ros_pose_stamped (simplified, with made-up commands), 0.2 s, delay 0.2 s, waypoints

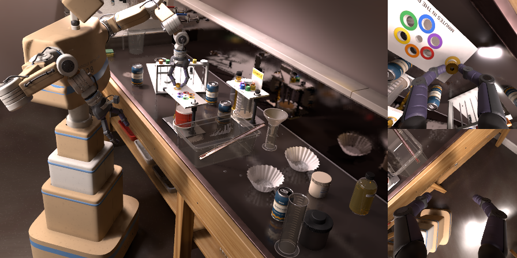R 414 -420 249, 54 17 -82, 3 -98 -18, 84, tips 0 -51 146, 0 50 146. L 452 177 199, -1 0 -100, -100 7 1, 19, tips 0 18 146, 0 -18 146. Base. Camera 970 -1657 1059, -19 84 -50, 96 26 7
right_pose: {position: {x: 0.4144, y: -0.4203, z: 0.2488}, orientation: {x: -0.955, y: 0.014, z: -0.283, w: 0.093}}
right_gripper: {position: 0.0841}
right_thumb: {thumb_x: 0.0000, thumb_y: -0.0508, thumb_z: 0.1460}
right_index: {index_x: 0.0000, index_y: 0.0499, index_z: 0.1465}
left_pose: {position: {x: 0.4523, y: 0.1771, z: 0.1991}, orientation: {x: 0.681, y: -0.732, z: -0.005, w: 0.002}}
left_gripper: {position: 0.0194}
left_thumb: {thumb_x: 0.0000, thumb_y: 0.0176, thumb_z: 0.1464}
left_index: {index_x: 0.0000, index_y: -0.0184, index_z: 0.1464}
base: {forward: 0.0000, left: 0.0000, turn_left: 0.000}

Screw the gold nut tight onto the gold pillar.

right_pose: {position: {x: 0.4146, y: -0.4200, z: 0.2489}, orientation: {x: -0.955, y: 0.013, z: -0.283, w: 0.090}}
right_gripper: {position: 0.0844}
right_index: {index_x: 0.0000, index_y: 0.0501, index_z: 0.1465}
left_pose: {position: {x: 0.4531, y: 0.1773, z: 0.1991}, orientation: {x: 0.406, y: -0.914, z: -0.002, w: -0.001}}
left_gripper: {position: 0.0044}
left_thumb: {thumb_x: 0.0000, thumb_y: 0.0032, thumb_z: 0.1407}
left_index: {index_x: 0.0000, index_y: 0.0010, index_z: 0.1389}
base: {forward: -0.0002, left: 0.0004, turn_left: 0.000}
